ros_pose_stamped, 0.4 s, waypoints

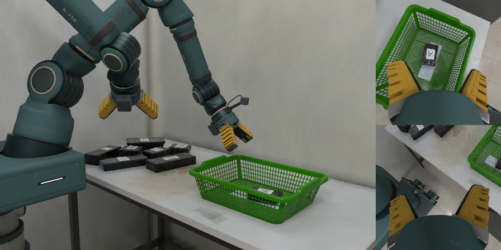R 245 279 1040, -43 42 -80, 69 72 0, 87. L 370 599 928, 61 15 -78, 24 -97 0, 87. Camera 985 -271 1192, -68 71 -19, 72 70 1
right_pose: {position: {x: 0.2453, y: 0.2793, z: 1.0399}, orientation: {x: -0.355, y: -0.879, z: -0.118, w: 0.295}}
right_gripper: {position: 0.0872}
left_pose: {position: {x: 0.3698, y: 0.5993, z: 0.9277}, orientation: {x: -0.935, y: -0.116, z: -0.332, w: 0.041}}
left_gripper: {position: 0.0871}

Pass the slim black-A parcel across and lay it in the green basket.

right_pose: {position: {x: 0.2451, y: 0.2795, z: 1.0401}, orientation: {x: -0.355, y: -0.879, z: -0.118, w: 0.295}}
left_pose: {position: {x: 0.3508, y: 0.5675, z: 0.9626}, orientation: {x: -0.936, y: -0.115, z: -0.331, w: 0.038}}
left_gripper: {position: 0.0872}
